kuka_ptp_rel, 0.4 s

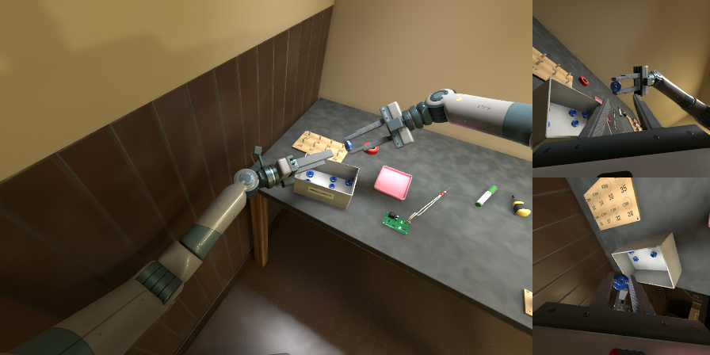R joints 86 53 -107 64 -28 59 -134, 728 -341 1002, 19 75 -63, -81 -25 -54, 36. L joints 34 1 -42 76 99 -32 -9, 672 -236 1003, 30 -95 3, -44 -11 89, 55. Torso joints 790. Camera 136 -9 1515, 68 -6 -74, -9 -100 0

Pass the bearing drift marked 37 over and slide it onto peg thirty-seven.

R: PTP_REL {A1 3.48, A2 -5.89, A3 -4.09, A4 -2.12, A5 -9.81, A6 -4.16, A7 -2.15}
R: GRIP(25.8)
L: PTP_REL {A1 -0.16, A2 0.53, A3 -0.09, A4 0.66, A5 0.00, A6 0.08, A7 0.36}
SET_torso({t1 -1.0})
